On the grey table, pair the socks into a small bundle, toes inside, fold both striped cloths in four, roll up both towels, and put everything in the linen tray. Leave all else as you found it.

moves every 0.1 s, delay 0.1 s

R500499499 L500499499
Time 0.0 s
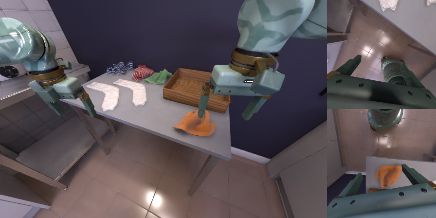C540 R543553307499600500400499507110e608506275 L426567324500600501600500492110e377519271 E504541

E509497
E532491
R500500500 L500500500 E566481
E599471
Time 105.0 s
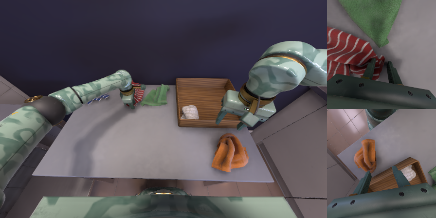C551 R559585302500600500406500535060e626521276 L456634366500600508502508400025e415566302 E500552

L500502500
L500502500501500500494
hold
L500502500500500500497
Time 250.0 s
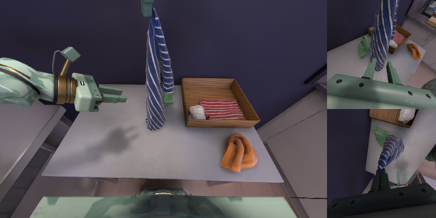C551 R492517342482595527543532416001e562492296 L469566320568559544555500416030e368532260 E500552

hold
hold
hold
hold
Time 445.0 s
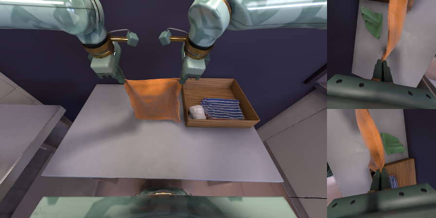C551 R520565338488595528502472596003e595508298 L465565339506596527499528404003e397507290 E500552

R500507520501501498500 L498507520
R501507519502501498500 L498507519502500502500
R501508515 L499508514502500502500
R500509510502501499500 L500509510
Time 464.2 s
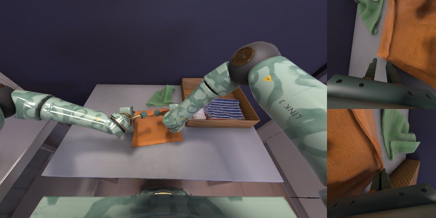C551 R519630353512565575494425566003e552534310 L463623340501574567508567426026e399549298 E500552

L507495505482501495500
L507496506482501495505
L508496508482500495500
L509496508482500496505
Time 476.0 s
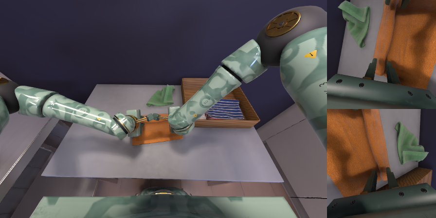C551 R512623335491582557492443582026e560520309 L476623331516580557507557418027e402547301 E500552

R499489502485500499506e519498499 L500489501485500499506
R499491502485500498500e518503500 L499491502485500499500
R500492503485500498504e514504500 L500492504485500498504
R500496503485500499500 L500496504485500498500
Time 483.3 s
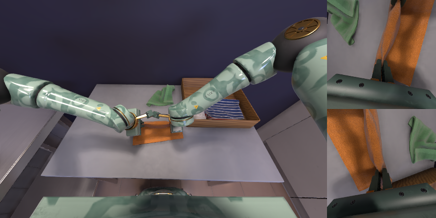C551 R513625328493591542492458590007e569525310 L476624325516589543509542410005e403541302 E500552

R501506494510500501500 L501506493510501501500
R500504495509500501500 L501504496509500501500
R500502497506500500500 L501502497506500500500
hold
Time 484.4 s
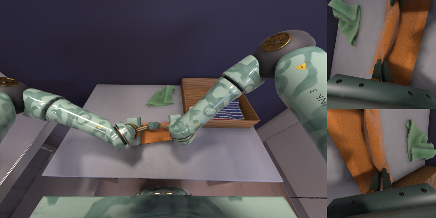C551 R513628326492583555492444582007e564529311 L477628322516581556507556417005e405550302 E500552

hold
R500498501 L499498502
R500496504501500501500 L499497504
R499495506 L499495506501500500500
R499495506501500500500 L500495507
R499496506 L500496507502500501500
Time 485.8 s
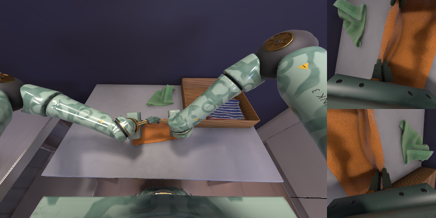C551 R512627333491581558493442581007e565529311 L476627330515580559507558419005e405547302 E500552

L500500500501500500500
hold
hold
hold
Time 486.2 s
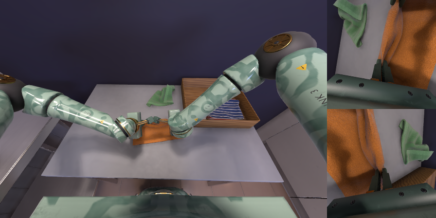C551 R512628333492581558493441581007e565530311 L476627330515579559507559420005e405548302 E500552

R500497500 L500497500
R499494501 L500494501
R499492502 L500492502
R500491502 L500491502
R500490502 L500490502
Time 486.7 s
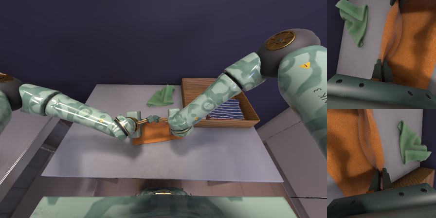C551 R512626334491581558493441581007e566528311 L476625331515579559507559419005e404546302 E500552

R500491501 L500490502
R500492501e501491499 L500492502
R500493501e500492499 L500493501
R500496501e499495499
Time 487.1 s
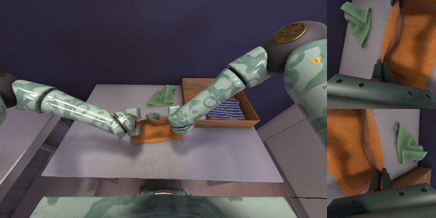C551 R512622335491581558493441581007e566525310 L476622332515579559507559420005e404544302 E500552

L500498500
hold
hold
hold
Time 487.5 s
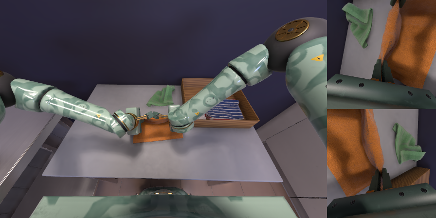C551 R512622335491581558493441581007e566525310 L476621332515579559507559420005e404543302 E500552

hold
R500503500 L500503500
R500507500 L500508500
R500510501 L500511501
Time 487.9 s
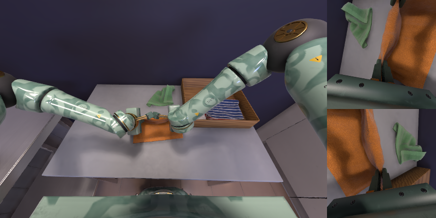C551 R512623335492581558493441581007e566525310 L476622332515579559507559420005e404544302 E500552

R500511501 L500511501
R500509501 L500509500
R500506500 L500506500
R500503498 L500503499
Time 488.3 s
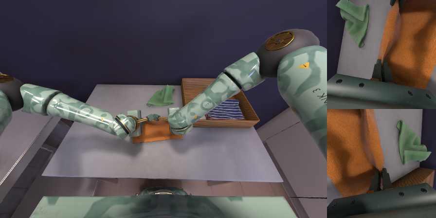C551 R512627336492581558493441581007e565529311 L476627332515579559507559420005e404547302 E500552

R500501496 L500501496
R500500493 L500499493e501499502
R501499491 L501499491
R501499490 L501499490
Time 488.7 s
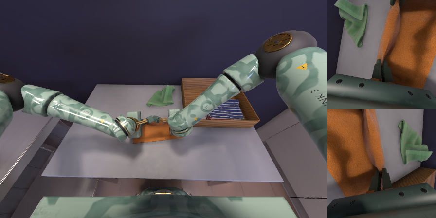C551 R512627334491581558493441581007e565529311 L476627330515579559507559420005e405547302 E500552

R501499491e497496500 L501499490
R501500491e493497499 L501500491
R501500492e495495500 L501501492499500500500
R501501492499500500500e496495500 L501501493
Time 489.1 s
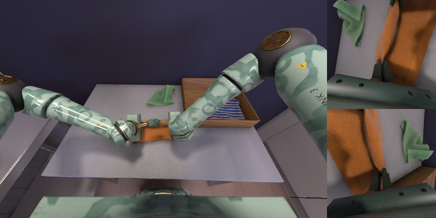C551 R513627330491581558493441580007e564529311 L476627327515579559507559420005e405548302 E500552

R501502493e495496500 L501502493
R501501494499500500500e495497499 L501501494
R501501494 L500501494500500500500
hold
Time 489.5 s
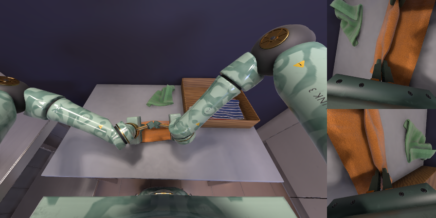C551 R513628327491582557493442581007e562527310 L476628324515580559507558419005e405549302 E500552

hold
hold
R500500499500500500503 L500499500500500500510
L501499499500500500505
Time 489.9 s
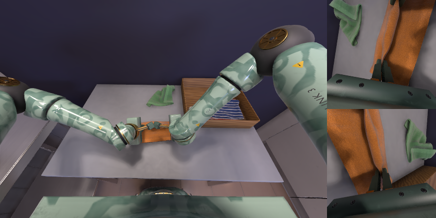C551 R513628327491582557493442581007e561527310 L476628324515580558507558419005e405550302 E500552

hold
R500499499500500500497
R500499499500500500509 L500500499500500500510
R500499499 L500499498
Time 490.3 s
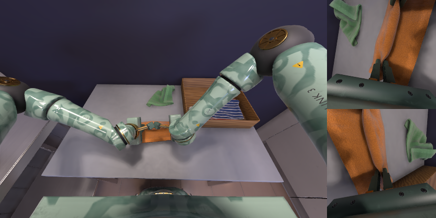C551 R513628327491582557493443582009e561527310 L476628323515580558507558419011e405550302 E500552

R500498497499500500500 L500498497499500500500
R500495495498500500500 L500495495497500500500
R501492492497500499500 L501492493496500499500
R501490491496500499500 L501490490496500499500
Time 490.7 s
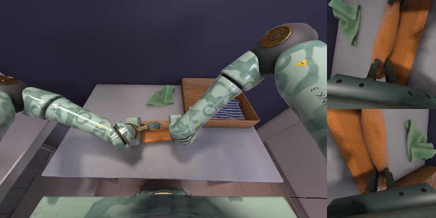C551 R513627325491583555493444583020e562526310 L476627322516582556507555417020e405549302 E500552

R501489490496500500500 L501489490497500500503
R501489492496500500503 L501489492496500500500
R501489495494500499509e505486497 L501489496494500500506
R500490499490500498500e509484497 L500490499490499499500
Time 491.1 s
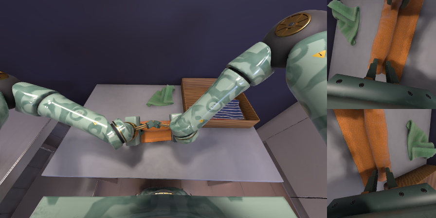C551 R513623322492586550492450586029e564522310 L477622318516585551508550414029e404545302 E500552

R500490501487500498506e511484496 L499490501487499499506
R500490502486500499500 L500490502485500498500
R500490502486500499507e514494497 L500490502486500498507e497487496
R500495501485500499500 L499494501486500499500e500484499
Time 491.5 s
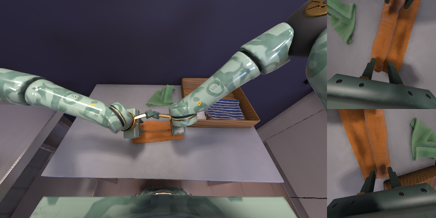C551 R513618322494594533491466594042e567515308 L477618319518592534509533406042e402537301 E500552

R499497503485500499506 L499496504485500499506
R499498505485501499500 L500498506485500498500
R499500506485501498505 L500500506485500498506
R499500510485500498500 L499500510485500498500
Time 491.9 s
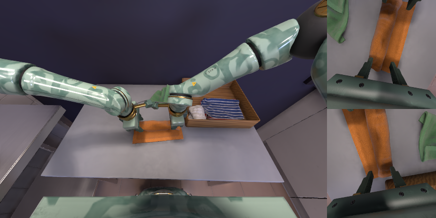C551 R513617324495599512491488599053e571516308 L476617320519597514509512401054e402531301 E500552

R499501511485499498506 L499501511485500499505
R499501511484500499500 L498501511485500499500
R499501510484500499506 L499501510485500498506
R499501509485500498500 L499501509484500498500
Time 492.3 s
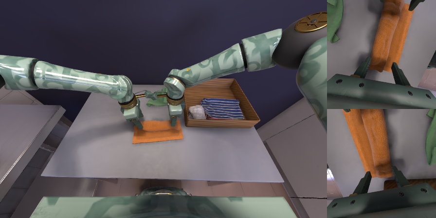C551 R513617328497599489491511599065e570522309 L476617325521597492509490401065e404532302 E500552

R499500506489499499500 L500500505488500499500
L500499502494500499500
R500499500499500500500
hold
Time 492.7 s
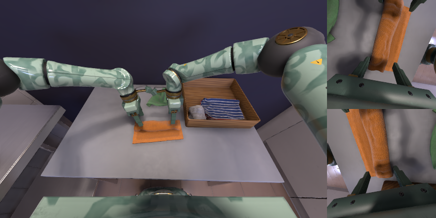C551 R513617331499597476491524597065e567528310 L476617327523595478509475403065e407536304 E500552

L500500499
hold
R501501499500500500497 L500501499
R500506500498500500500 L500505500498500500500
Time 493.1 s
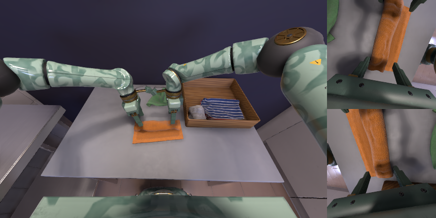C551 R512617331499597476491524597065e566528310 L476617327523595478509476403065e407536304 E500552

R500512501496500500500 L500512501496501500497
R500517501496501499500 L500517502496501500500
R500519501496501499500 L500519501496500500496
R500519501496500500500 L500519501496500500500
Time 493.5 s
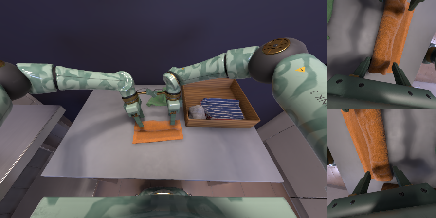C551 R513623331499596471492529595062e565533311 L476623328523594473508471405059e409540305 E500552

R500518501495500500496 L500518501496501499500
R500514501495501499500 L501514501495501499500
R500510500496501499494 L500509500495500500492
R500505499497500500500 L500505499497500500500
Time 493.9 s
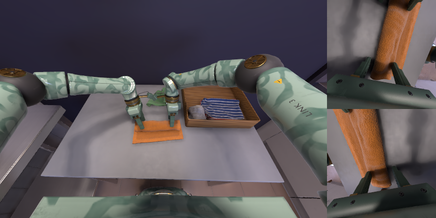C551 R513630332500593464493536593052e560541311 L476630329524591466507464407051e413547306 E500552

R500502498498500500493 L500502499499500500494
R500500498 L500502498499500500500
R501500498499500500494 L500501497498500500494
R501500497498500500500 L501501496
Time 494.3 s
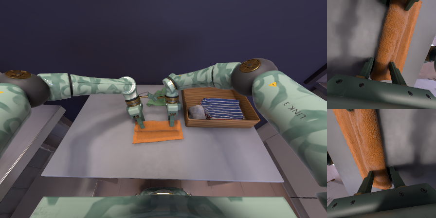C551 R513631331500592461493539592039e559543311 L476631328523590464507461408039e414548306 E500552

R500500496498500500494 L501501495498500500492
R500500495 L501501494
R500500495499500500492 L500500495498500499494
R501500496498500500500 L500500495
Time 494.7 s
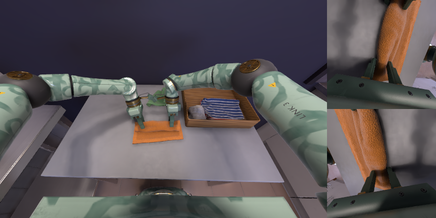C551 R513631330500591459493541591025e559544311 L476631327523589462507459409025e414549306 E500552

R501500496498500500494 L500499497499500500494
R500500496 L500499497499500500500
R500500497499500500500 L501500497498500500500e503498501
L500500498
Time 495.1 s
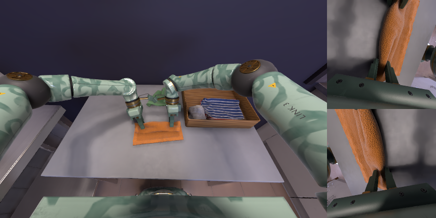C551 R513631328499590457493543590019e559544311 L476631325524588460507457410020e414549306 E500552

hold
R500500499
hold
L500499499501500500500
R501499498505500499500 L500498498505500501500
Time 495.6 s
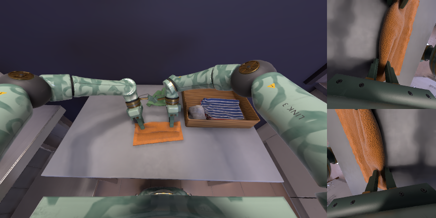C551 R513631328500590456493543590019e559544311 L476631325524588459507456410020e414549306 E500552

R501497496510500499500 L500497496509500501500
R501496494512500500500 L501496495512500501500
R500495494512500500500 L501495495512500501500
R500495494512499500500 L500495495512500501500
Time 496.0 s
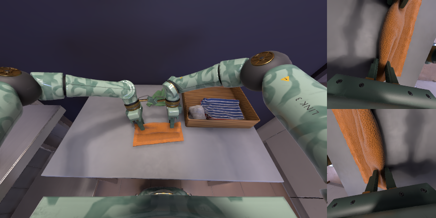C551 R513630327500595469493531595019e563539311 L476630324523593471507469405020e411546305 E500552

R501495494511499500500 L500495494512500501500
R501495493511500500500 L501495493512500501500
R501496493512500500500 L501496493512500501500
R501497493513500500500e506486498 L500496493512500501500
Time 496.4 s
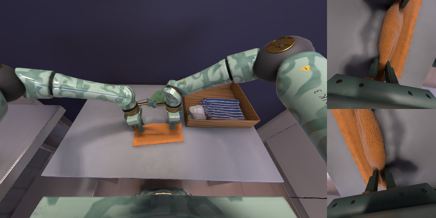C551 R513629324501599486493514599019e567532311 L477628321521597488508486401020e407540304 E500552

R501497492513500501500e508490498 L500497492513500501500
R501497491514500501500e506494499 L501497490514501501500
R501497490514500501500e503492499 L501497490514501501500e499494499
R500498490514500501500 L501498491514500501500
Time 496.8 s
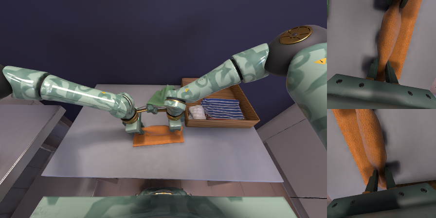C551 R514628321500600506492494600019e569527310 L477627318520598507507506400020e404537303 E500552

R500498490514500501500 L501498491514500501500
R501500490513500501500 L501500489513500501500
R501500490512500501500 L501501490512500501500
R502501490512500501500 L501502491512500501500
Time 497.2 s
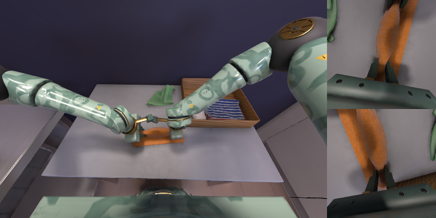C551 R514627317498597525492475596019e567524310 L477627314519595526507525403020e404538303 E500552

R501502491512500501500 L501502490512500501500
R500502492512500501500 L501501491512500501500
R501502493511500501500 L501501493511500501500
R500501495507500501500 L501501496507500501500
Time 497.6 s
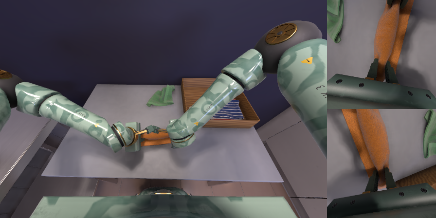C551 R514628313497591542493458591019e562526310 L477628310518589542507542409020e405545303 E500552

R500500498
hold
L500500499500500500500
hold
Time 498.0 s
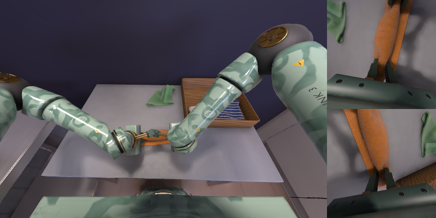C551 R514629312496589545493454589019e560527310 L477628310517587546507545411020e406548303 E500552

R500499500500500500508 L500499499500500500507
R500499499 L500499499
R500499498500500500513 L500499498500500500512e497504498
R500499497 L500499497
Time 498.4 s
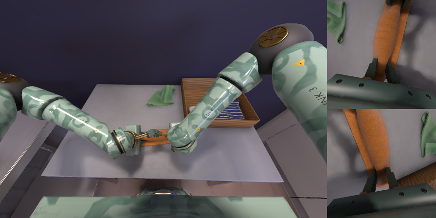C551 R514628312496589545493454589034e560527310 L478628309517587546507545411034e406548303 E500552

R501498496 L500499496
R501495495499500500500 L501496495499500500500
R501492493497500499503 L501493493497500500503
R501488492496500499500 L501489492496500500500
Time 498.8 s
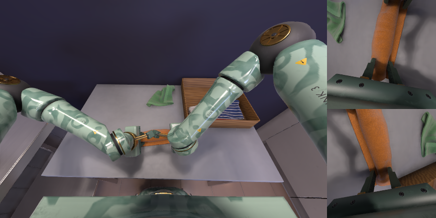C551 R514627311496590544493455589037e560526310 L478627307517588545507544411037e406549302 E500552

R500485491496500500500 L500486492496500499500
R500485493496500500500 L501484493496500499500
R500488495495500500506 L501485495496500500500
R499492497492500499500 L499487500496500500500
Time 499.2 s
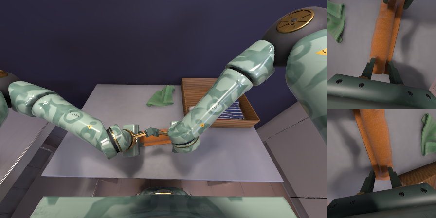C551 R514621308497592539493461592043e563521309 L478621304518590539507539408037e405544303 E500552

R498495499489500499504 L496488504496500499500
R495496501488500499500e506493498 L493487508496500499500
R492496501488500499505e503496499 L490488511496500499500
R489496502488500499500 L487488515496500499500
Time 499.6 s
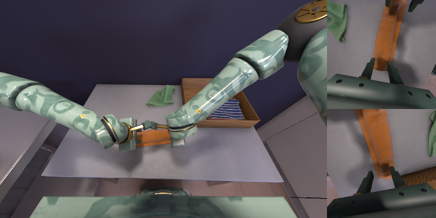C551 R513619307498597524492476597052e566518308 L476616307519592534507533406037e401538301 E500552

R488497502488500499505 L485488518496500499503
R487497502488500499500 L484488521496500499500
R486498502487500499504 L483489522496500499500
R485498502487500499500 L482489523496500499500
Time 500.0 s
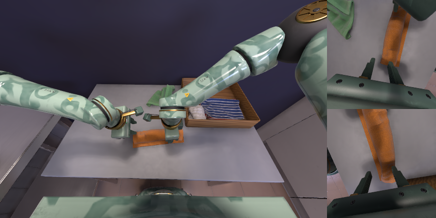C551 R508617308500600506492494599061e566519309 L469611315520594529508528404037e393531295 E500552

R485498502488500499505 L481489523496500499500
R485498502488500499500 L481489523496500500500
R486498502488500499504 L482490522496500500500
R487498502488500499500 L484491520496500499500
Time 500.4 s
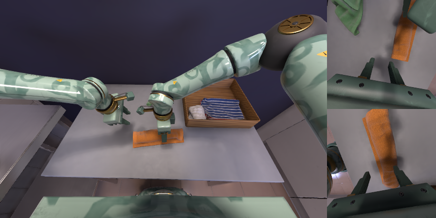C551 R501617309501599488492512599070e563524310 L462606325521595523508522403040e387528289 E500552

R488499502488500499505 L485492518496500499500
R489499501488500499500 L486493516496501499500
R492499501489500499500 L489494513496501499500
R496499501493500500500 L494496507498500500500
